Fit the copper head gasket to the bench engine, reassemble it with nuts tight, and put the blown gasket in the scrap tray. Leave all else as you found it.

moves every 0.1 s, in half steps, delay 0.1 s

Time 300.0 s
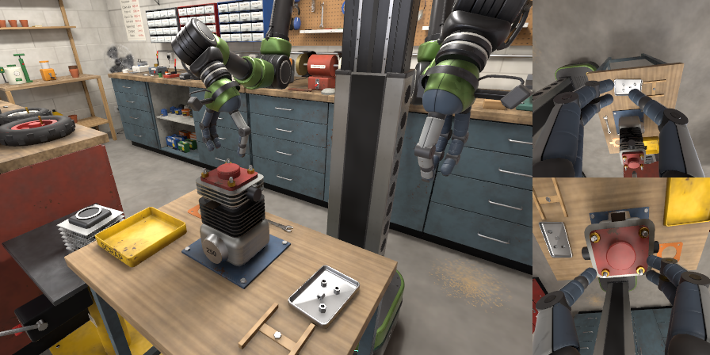C525 R476557419500600500420500561070t500456645i512543647m488543647e505525502 L563544356500600499425500434020t500519645i512481646m488482647e602528440

R501554502
R501544502
R501534502500500500500
R501526502
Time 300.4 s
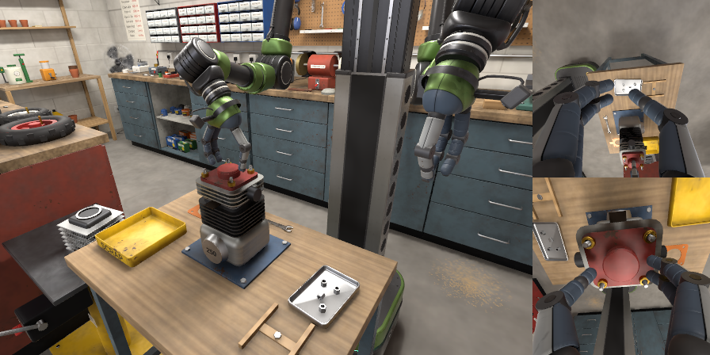C525 R476566419500600500420500561070t500456645i512543647m488543647e506526503 L563544356500600500425500434020t500519645i512481646m488482647e602528440

R501516502
R501508502
hold
hold
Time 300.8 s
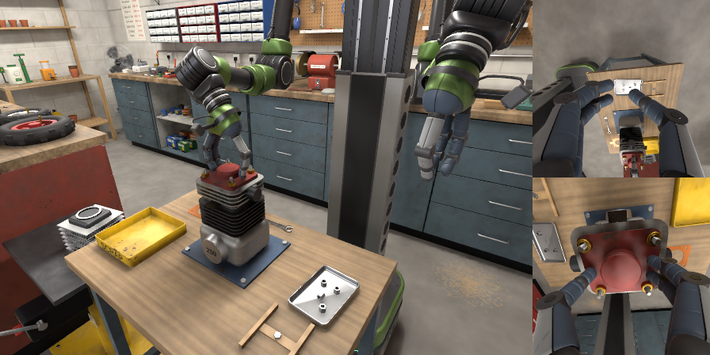C525 R476570419500600500421500561070t500456645i512543647m488543647e506526503 L563544356500600500425500434020t500519645i512481646m488482647e602528440

hold
Rt500505500i500495500m500495500
hold
Rt500505500i500495500m500495500
Rt500505500i500495500m500495500
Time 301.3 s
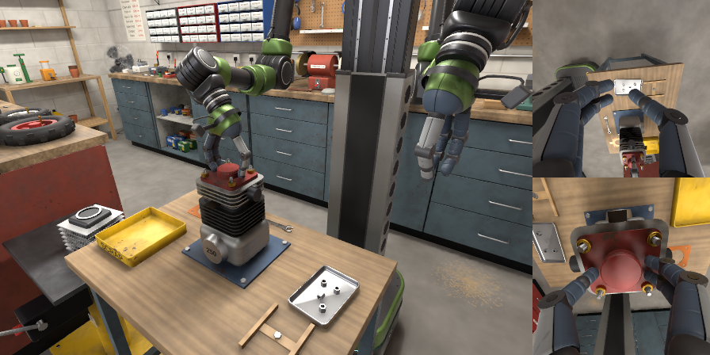C525 R476570419500600500421500561062t500460645i512539647m488539647e506526503 L563544356500600500425500434020t500519645i512481646m488482647e602528440

Rt500505500i500495500m500495500
Rt500505500i500495500m500495500
Rt500505500i500495500m500495500
Rt500499500i500495500m500495500
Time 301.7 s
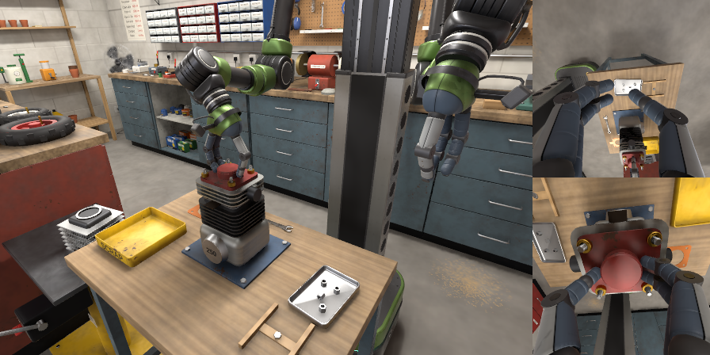C525 R476570419500600500421500561052t500465646i512534647m488534647e506526503 L564544356500600500425500434020t500519645i512481646m488482647e602528440

Rt500501500i500499500m500499500
Rt500505499i500497499m500497499
Rt500507499
hold
hold
Rt500508498i500494499m500494499
Rt500513497i500490498m500491498
Rt500514497i500489498m500490498
Rm500489498
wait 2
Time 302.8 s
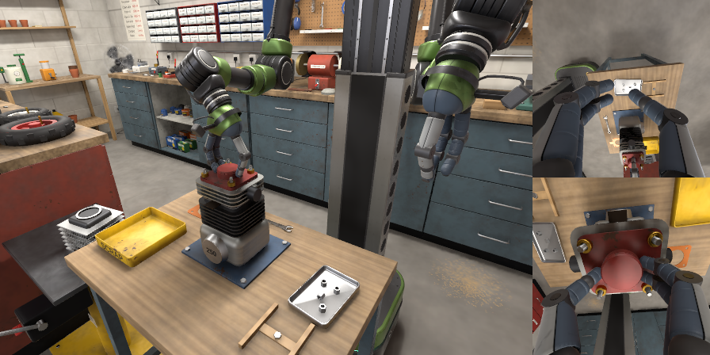C525 R476570419500600500421500561049t500467645i512533646m488532646e506526503 L564544356500600500425500434020t500519645i512481646m488482647e602528440

R501488502
R501478502
R501466502
R501458502
R501452502
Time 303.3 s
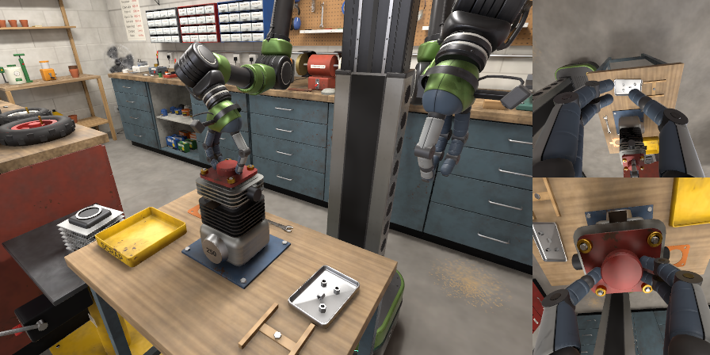C525 R476567419500600500421500561049t500467645i512533646m488532646e506526503 L563544356500600500425500434020t500519645i512481646m488482647e602528440

R502450504
R503448503
R510450502
R530460500
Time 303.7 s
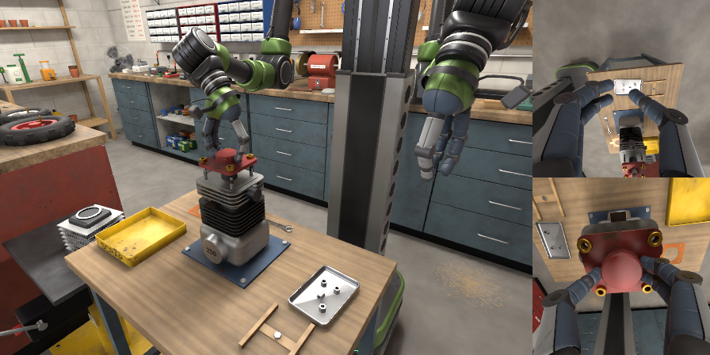C525 R476559419500600500421500561049t500467645i512533646m488532646e506525502 L563544356500600500425500434020t500519645i512481646m488482647e602528440

R556472498
R584484498
R598492496
R607496496499500498500
